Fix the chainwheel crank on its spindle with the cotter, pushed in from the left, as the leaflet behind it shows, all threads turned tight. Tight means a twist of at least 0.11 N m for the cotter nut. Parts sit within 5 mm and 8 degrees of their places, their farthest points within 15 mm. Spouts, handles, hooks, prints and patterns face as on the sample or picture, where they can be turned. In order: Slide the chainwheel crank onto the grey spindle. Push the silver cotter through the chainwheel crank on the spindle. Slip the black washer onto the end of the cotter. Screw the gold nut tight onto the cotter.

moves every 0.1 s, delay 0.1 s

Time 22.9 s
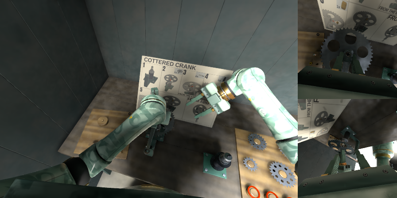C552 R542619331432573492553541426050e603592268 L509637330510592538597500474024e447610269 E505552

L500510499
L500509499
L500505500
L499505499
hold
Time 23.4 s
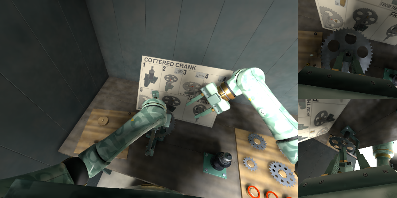C551 R542619331432573492553541426050e603592268 L509639330511592539597500474024e446610270 E505552

hold
L499501499
L499497499
L500494501
L500492502
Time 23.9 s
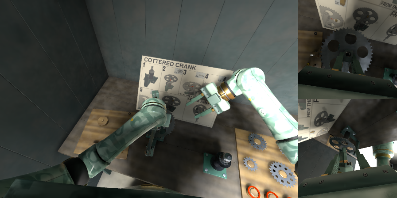C552 R542619331432573492553541426050e603592268 L509638330510592538597500474024e446610269 E505552

L500497501
L500504500
L500507500
L500506500
hold
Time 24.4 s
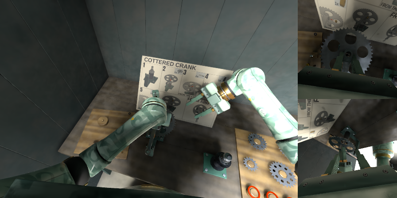C552 R542619331432573492553541426050e603592268 L509639331511592539597500474024e446610270 E505552

L499505499
hold
hold
L499500499
L499495499
L499493497
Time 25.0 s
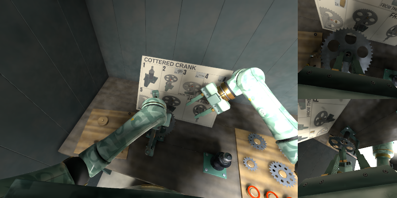C552 R542619331432573492553541426050e603592268 L509639330510592538597500474024e446610269 E505552

L499493496
L499498495
L500503497
L500507498
L499507499
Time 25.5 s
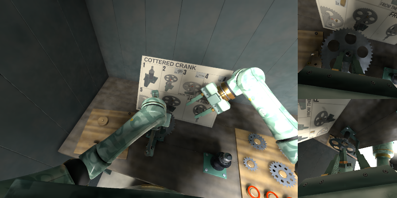C552 R542619331432573492553541426050e603592268 L509639329510592538597500474024e446610268 E505552

L499504499
hold
hold
hold
L499503500e497499503
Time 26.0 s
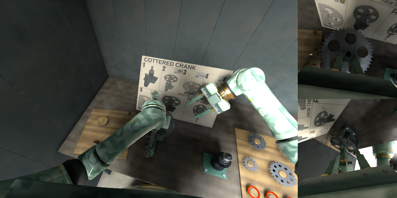C552 R542619331432573492553541426050e603592268 L509641329511592538597500474024e445611268 E505552

L499507500
L499510500
L499512500
L499512500
L499510500
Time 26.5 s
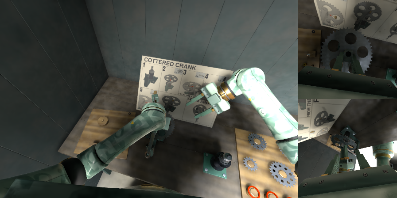C552 R542619331432573492553541426050e603592268 L509645329511592538597500474024e443610269 E505552

hold
hold
hold
R496501502 L499503501499500501518
R490503505 L499502501
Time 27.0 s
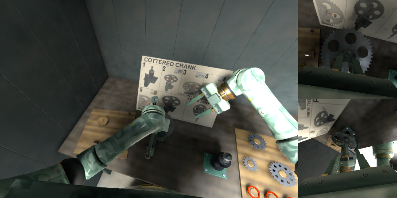C551 R542619332432573492553541426050e603592269 L508647329510592539597500474036e443610269 E505552

R481506509 L500496500
R473509512 L500486498
R466511516500499499500 L497479497500503500500
R461513518e464506520 L493477498500506501500
R459514519 L488484500499511502500
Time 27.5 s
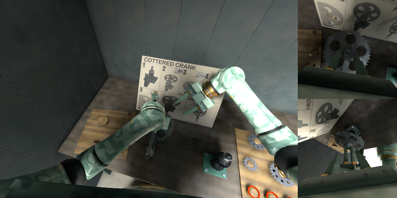C552 R527624339432573491554541426050e590594277 L507640328511592538595501470042e444611269 E505552

R459514519 L485494501498515502496e480497509
R463512518501500500500 L483500501498518502500e474495511
R469510515 L482503501498519503497
R478507510501500500500 L481503501498519503500
R487504506 L481503502498519503500
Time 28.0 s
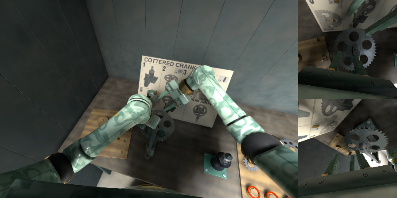C552 R509630346432573490554541427050e574593284 L499639329518594530581503442037e432608273 E505552

R494501503 L481504502498519503500
L481504501497519503497
L481504501497519503500
R500500499 L481503501498519502500
L481504501498520502500
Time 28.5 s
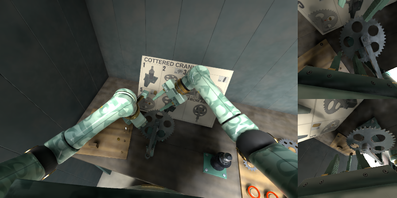C552 R508631347432573491554541427050e572593285 L488641330522596519556504417034e420604276 E505552

L481503502498520503497
L480503502498519503500
L480504501498519503500
L480504501498519503500
L481505501498518503497
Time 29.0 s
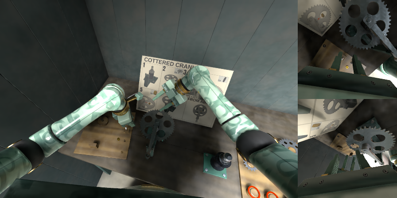C552 R508631347432573491554541427050e573593285 L478643330522597508523503403031e412599279 E505552

L483507501498517503500
L484510502498516502500
L487517501499512502500
L491522500500508501500
L495522499500505501500
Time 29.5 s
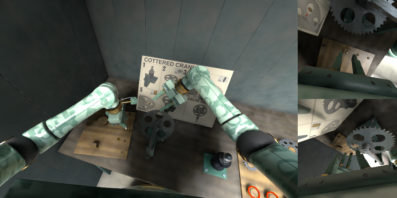C552 R508631347432573491554541427050e573593285 L471651331520598500498501400028e409598279 E505552

L498517500
L500509500500500500500
hold
hold
hold
hold
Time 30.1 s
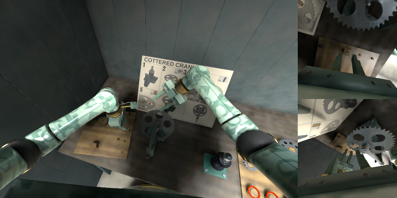C552 R508631347432573491554541427050e573593285 L470656331519598500496500400028e410599278 E505552

L501506499500500500497
L501512498500500500494
L501514498
L501512499
L501508499
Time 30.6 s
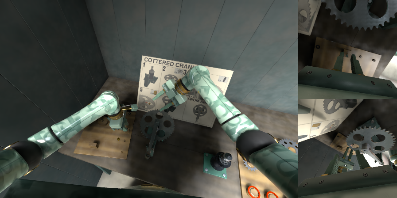C552 R508631347432573491554541427050e573593285 L471661331519598500496500400022e412600277 E505552

hold
hold
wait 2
L500500500500500500478
hold
hold
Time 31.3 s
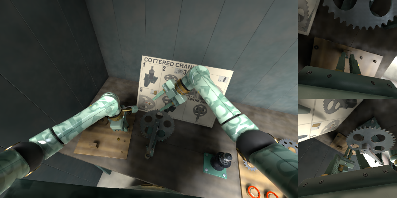C552 R508631347432573491554541427050e573593285 L471662331519598500496500400004e412601277 E505552

hold
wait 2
L500493499
L500487499e499499500
L500480500
L502477500501500500500
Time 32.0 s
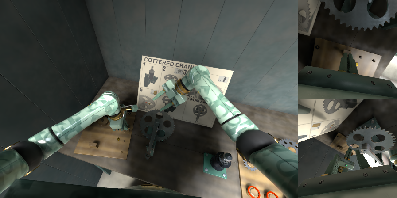C552 R508631347432573491554541427050e572593285 L471658331519598500496500400004e411600277 E505552

L507476501505499497500
L513477502508498495500
L518478503512497493500
L522478504515497492500
L523479504516497491500
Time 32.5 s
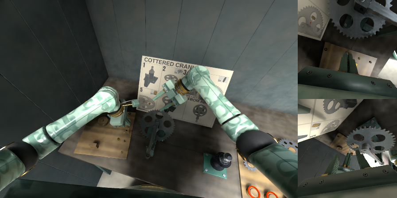C552 R508631347432573491554541427050e572593285 L477646332526595514500515401004e409600275 E505552

L523479504516497491500
L522478504516497491500
L523477503516497491500
L523477503516497491500
L522477503516497491500e509511484
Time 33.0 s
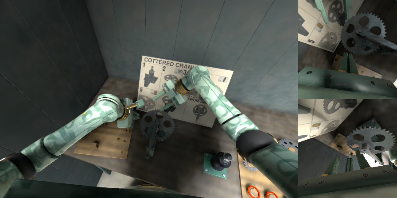C552 R508631347432573491554541427050e572593285 L489635334538582542510542410004e411605268 E505552

L522477503515497491500
L522477503514498492500
L522476504512498493500
L520477504510498495500
L517481503508498496500
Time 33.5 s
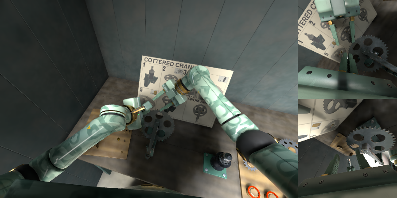C552 R508631347432573491554541427050e573593285 L500622337546563562521560423004e418609263 E505552

L512486501506499497500
L506492500
hold
hold
hold
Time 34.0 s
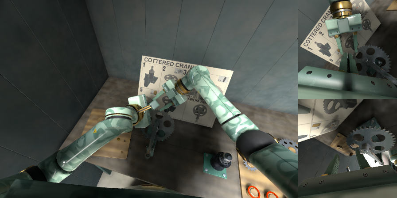C552 R508631347432573491554541427050e573593285 L504618337547557567524565428004e421610263 E505552

L500500500505507507500
L499500500511514516500
L499500500517520524500
L500500500521524528500
L500500500522527530500
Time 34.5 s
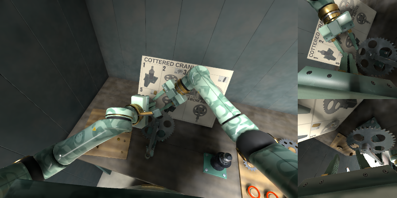C552 R508631347432573491554541427050e573593285 L504618337547557567483581443004e414605271 E505552

L499500500522527531500
L499500500522527531500
L500500499521526530500
L500500499518522526500
L500499500514517520500
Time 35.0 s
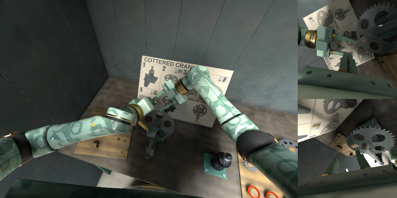C552 R508631347432573491554541427050e573593285 L504618337547557567426567495004e408594284 E505552

L499499500508510511500
hold
hold
hold
L500500499500500500500
R500499500500500500496
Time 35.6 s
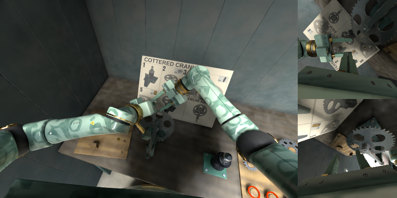C552 R508631347432573491554541427050e572593285 L504618337547557567419559507004e407591286 E505552

R499497499500498499500
R498495499501497498491
R497491498503494496500
R497488497504492494491
R496486497504491494500
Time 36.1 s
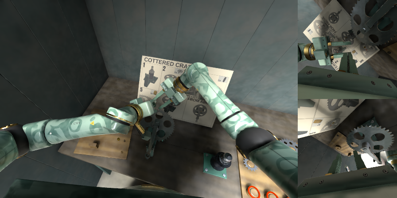C552 R507627346437577488562540433028e572591287 L504618337547557567419559507004e407591286 E505552

R496487497503492494496
R497489498503493495500
R498493498502495497500
R499496499
hold
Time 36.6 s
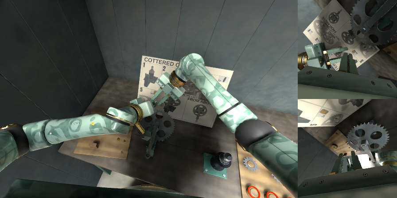C552 R505623345444582486571539442024e571588290 L504618337547557567419559507004e407591286 E505552

hold
R500500500500500500476
hold
hold
hold
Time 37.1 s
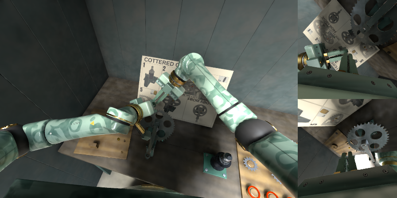C552 R505623345444582486571538441007e571587290 L504618337547557567419559507004e407591286 E505552

R500499499
hold
hold
L500500500500500500519
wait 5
R500500500
R502502503501498500500
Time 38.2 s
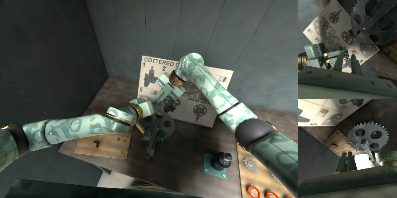C552 R505623345444582486571538441007e571588290 L504618337547557567419559507023e407591286 E505552

R504504507503494500500
R507506509505490500500
R509507509508487500500 L500499500499499499500
R508507504509485500500 L501499499494493492500
R507506499509484501500 L501499499489486484500
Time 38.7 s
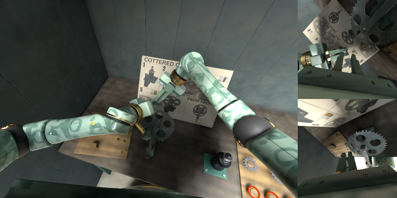C552 R508626349446583484579543457007e569585292 L504618337547557567420560504023e407592285 E505552

R506504495509483501500 L501500499483479476500
R505504492509483500500 L500500499479475471500
R505504491509484500500 L500500499477472468500
R504503490509484500500 L500499500477472467500
R504503490509483501500 L501499500477472467500
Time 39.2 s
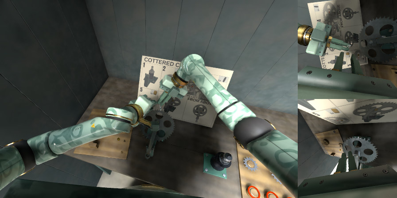C552 R511628346451585483587548490007e571588290 L504618337547557567466582454023e413603273 E505552

R504503491509483500500 L501499499477472468500
R503503492509484500500 L501499499477472468500
R502503492509484500500e500507494 L500499500477472468500
R500503491508484501500 L500500500477472468500
R498503491508484501500 L500500499478473469500
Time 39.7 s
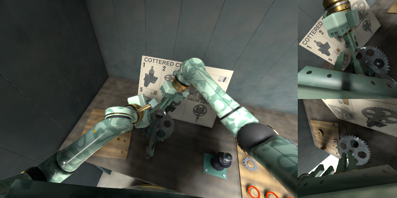C552 R513630342455588483584548525007e572591287 L504618337548557567542552426023e426613258 E505552

R496502492509483500500 L500499499481476473500
R495503493509483500500 L500499499485481479500
R492502494509484500500 L496502498491488487500
R490502494509484501500 L490507496495494492500
R487501494509484501500 L482514491497495492500
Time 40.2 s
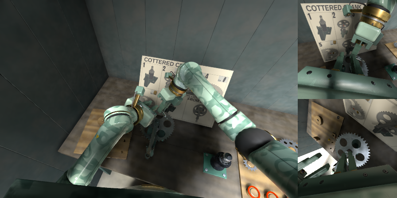C552 R510631338459590485572542556007e571593285 L503619337547557567578508438023e434616247 E505552

R485501494509484500500 L474521487496492490500
R482500495509484500500 L469525484495491488500
R479500496509484501500 L467526484494490486500
R477501496509483501500 L466527484494490486500
R477501496509483500500 L466527484494490486500
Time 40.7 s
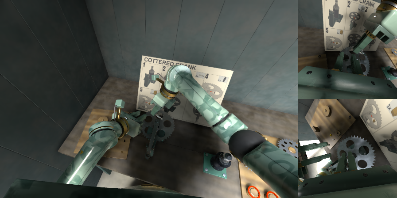C552 R501632336462592489551531580007e565594285 L488631330548553570586485451023e422613229 E505552

R478502497509485500500 L468525484495490487500
R480505496508486500500 L471523485495491488500
R485512496507487501500 L478518489496493491500
R489517496506489501500e490507492 L486511494498495495500
R495518497505493500500 L494505497499498498500
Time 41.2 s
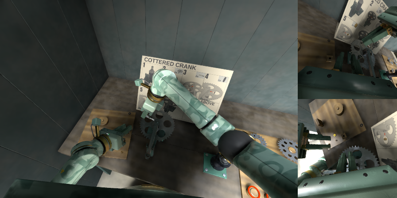C552 R491636334464593492527518595007e559595284 L474642322548549573587464467023e414608218 E505552

R498514497503496500500 L498501499
R500508498501498500500 L500500500500500500500
hold
hold
hold
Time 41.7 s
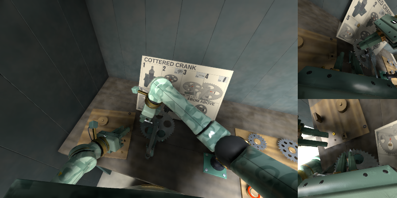C552 R490641333464593494521515597007e558597282 L473643322548549573587463468023e413608218 E505552

R502500501501501500500
R503501501
R504502501501501499500
R504502500501501499500
R504501499
R504500499
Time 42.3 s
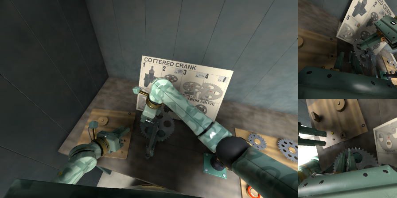C552 R491642333465594496523513596007e559598281 L473643322548549573587463468023e413608218 E505552

R504500499
R504500499500500499500
R504502499499501495500
R505504499498500490500
R506506499496500486500
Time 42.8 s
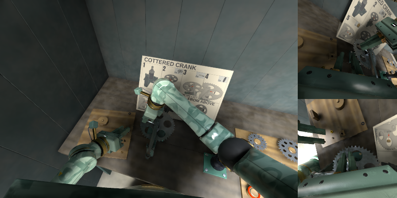C552 R493643332469595495524513596007e559597282 L473643322548549573587463468023e414608218 E505552

R507506499495500483500
R508506499496500484500
R508504498497500487500
R507502499498500491500
hold
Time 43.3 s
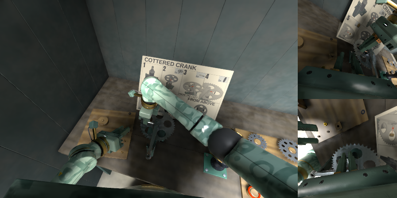C552 R495646332491599489527513595007e551592286 L473643322548549573587463468023e414608218 E505552

R504499500500499498500
hold
hold
R506500500
R509500499
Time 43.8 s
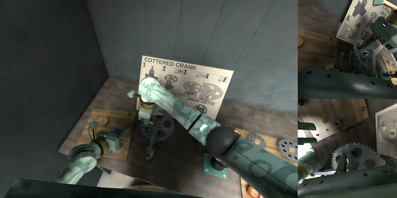C552 R495646332493599488527513595007e551592286 L473643322548549573587463468023e414608218 E505552

R512500499
R513500498
R514500497
R513500497
R512500498
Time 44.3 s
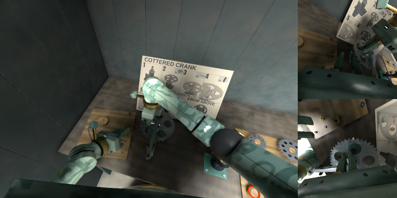C552 R499646331493599489527513595007e555594285 L473643322548549573587463468023e414608218 E505552

R511500498
hold
hold
hold
R503500500
R502499501500500499513
